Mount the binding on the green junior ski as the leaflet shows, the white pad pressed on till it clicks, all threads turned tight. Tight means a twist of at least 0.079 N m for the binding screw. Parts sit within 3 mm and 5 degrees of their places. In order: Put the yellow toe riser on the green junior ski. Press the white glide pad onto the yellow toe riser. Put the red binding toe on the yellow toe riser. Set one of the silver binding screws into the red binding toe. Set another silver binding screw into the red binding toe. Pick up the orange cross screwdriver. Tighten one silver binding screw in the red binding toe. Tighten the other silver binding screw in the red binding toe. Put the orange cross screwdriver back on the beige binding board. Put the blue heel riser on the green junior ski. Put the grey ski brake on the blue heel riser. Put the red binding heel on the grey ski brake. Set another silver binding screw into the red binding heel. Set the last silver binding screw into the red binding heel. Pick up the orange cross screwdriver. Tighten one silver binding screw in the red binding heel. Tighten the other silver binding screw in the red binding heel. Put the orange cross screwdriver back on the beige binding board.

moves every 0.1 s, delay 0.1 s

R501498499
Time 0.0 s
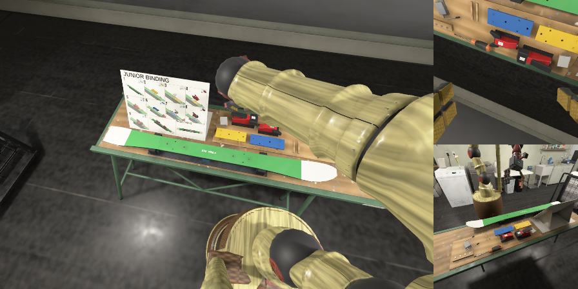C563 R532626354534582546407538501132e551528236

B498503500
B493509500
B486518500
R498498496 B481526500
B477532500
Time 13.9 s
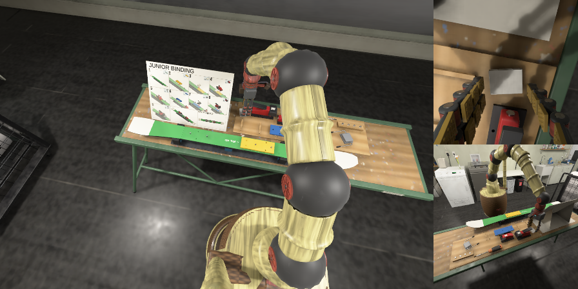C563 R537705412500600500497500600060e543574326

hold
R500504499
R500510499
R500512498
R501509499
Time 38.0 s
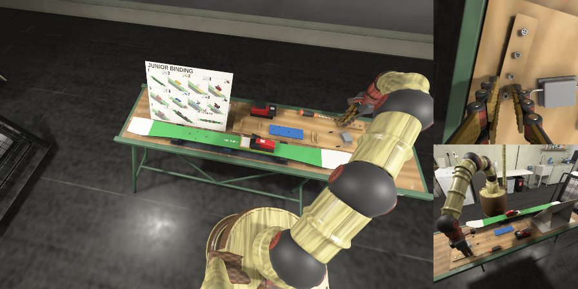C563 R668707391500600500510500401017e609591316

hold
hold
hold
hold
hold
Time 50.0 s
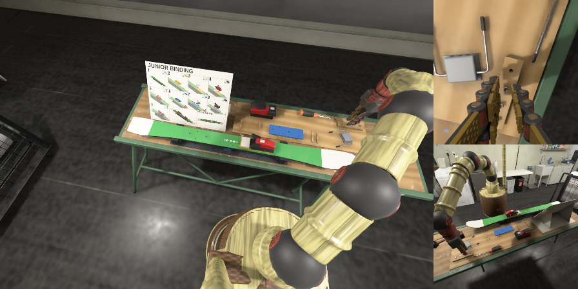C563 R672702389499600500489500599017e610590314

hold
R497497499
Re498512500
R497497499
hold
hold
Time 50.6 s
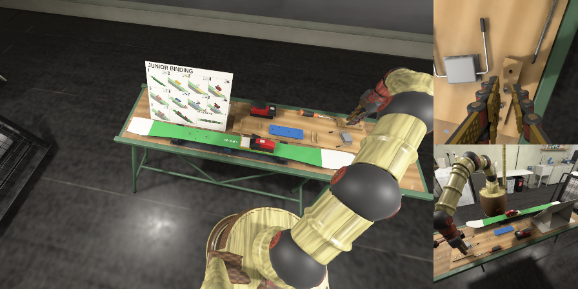C563 R671701389500600500489500599017e609590314

hold
R500505499
R500511499
R499513498
R499508499
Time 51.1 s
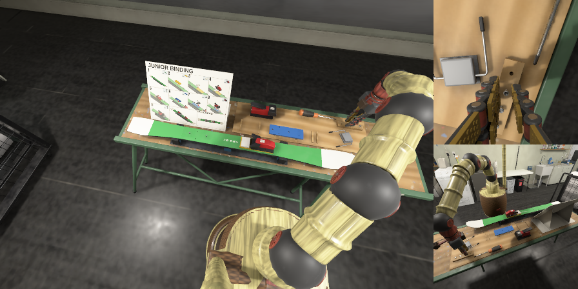C563 R672704389499600500489500599017e610592315

R499503499
hold
Re500510501
R499498499500500499483
hold
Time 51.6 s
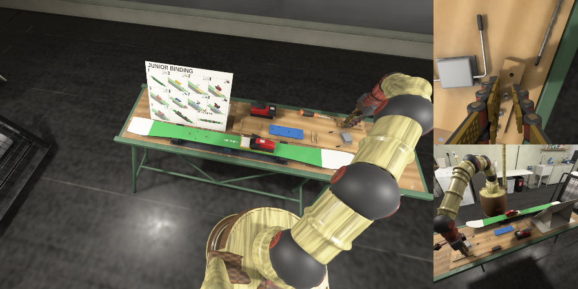C563 R672707389499600500489500599017e610594315

R498498499
hold
hold
hold
hold
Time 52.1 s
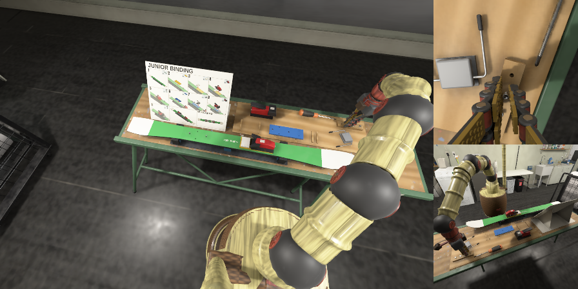C563 R672707389500600500489500599008e610594315

hold
hold
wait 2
R499497499
R499491499
R499484499
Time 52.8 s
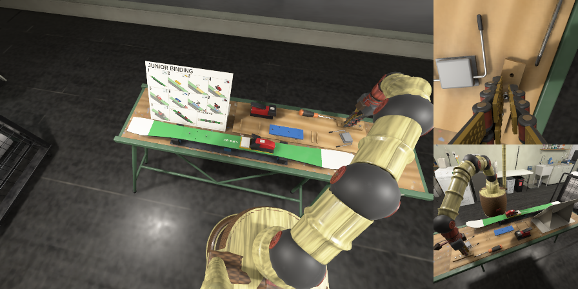C563 R672707389500600500489500599008e610594315

R497478498501499500500
R495477497501499500500
R490475495504498498500
R484475494507496495500
R477475491511495491500
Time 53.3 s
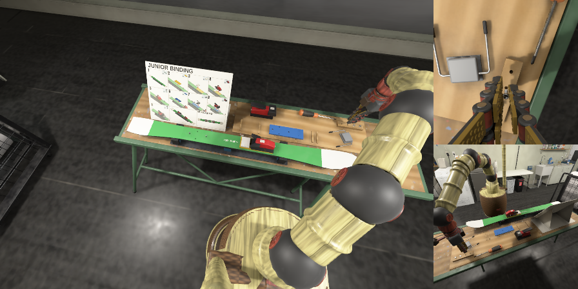C563 R671699389501600502488498599008e607585311

R472475488513495488500
R467476486515495487500
R460478484515494487500
R454481481512493489500
R451483480506493494500
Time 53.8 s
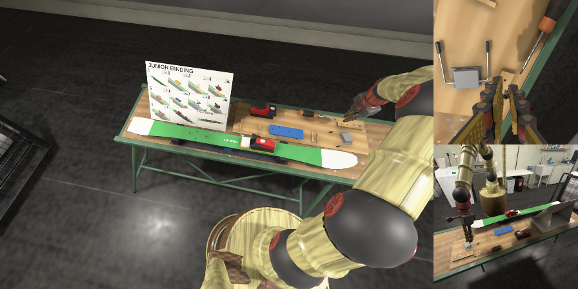C563 R655685383521593529475477594008e588561294

R451485480501493499500
R451488480498492501500
R450491479497492502500
R449492479497492502500
R448492478497493502500
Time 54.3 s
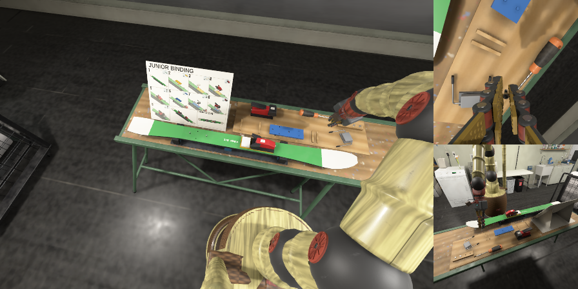C563 R629679372522591536461474588007e571549279

R448493478497493502500
R449495479497492502500
R449497479498492502500
R449498479498492502500
R449498479498492502500
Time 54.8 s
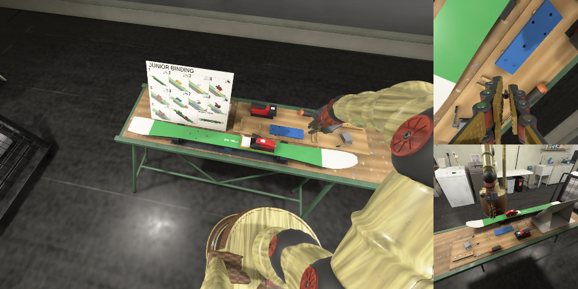C563 R602676361516592535449477583007e559542266

R449499479496492503500
R449501478494492504500
R449502479491492505500
R449503479489492504500
R451505479490492503500
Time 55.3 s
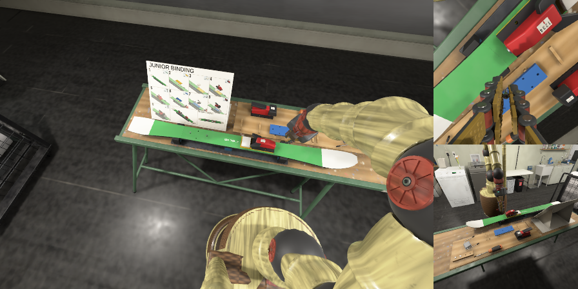C563 R578677351509594531440480577008e552539256

R455507480492493502500
R464509485495494501500
R480516494
R494521501
R501519504
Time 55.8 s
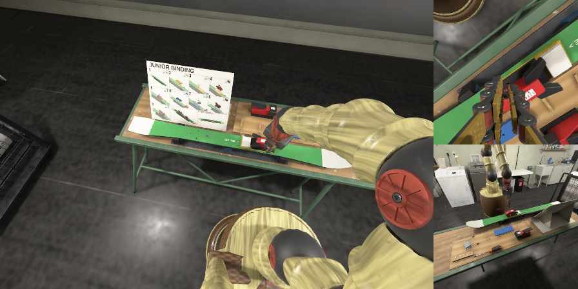C563 R554683343505598519431489571008e549539258

R502512503
R501505501
R500501499
hold
R501499499
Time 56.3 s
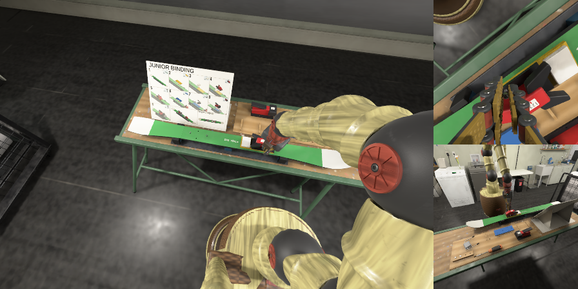C563 R554689344504598519431489571008e549541263

hold
hold
hold
hold
R502499498
R503499499
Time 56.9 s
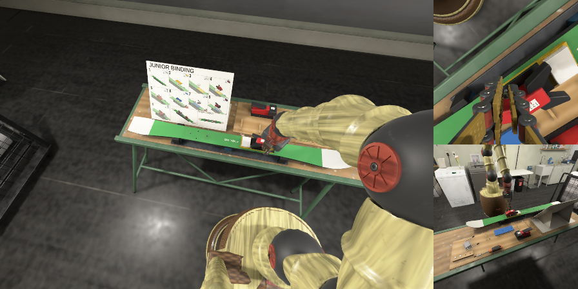C563 R554690344504598519431489571008e549541264

R502499499
hold
hold
R501499501
R502500502500499500500
R502501501
